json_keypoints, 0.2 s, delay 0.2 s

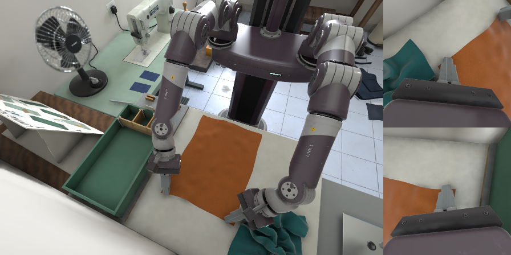R 703 -152 20, 60 22 -77, 34 -94 0, 0. L 706 70 20, 40 -49 -77, -78 -63 0, 0. Base. Camera 814 15 657, -49 -25 -84, -39 92 -4
{"right": {"points": [631.0, -178.6, 112.0, 699.5, -142.9, 19.6, 706.3, -161.7, 19.5]}, "left": {"points": [657.1, 129.0, 112.0, 697.8, 63.6, 19.6, 713.3, 76.2, 19.6]}, "base": [0.0, 0.0, 0.000]}

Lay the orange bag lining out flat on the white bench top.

{"right": {"points": [611.2, -187.6, 149.0, 670.0, -140.0, 55.3, 680.4, -157.1, 55.3]}, "left": {"points": [635.3, 135.8, 142.7, 668.4, 63.9, 51.9, 685.2, 74.7, 51.7]}}
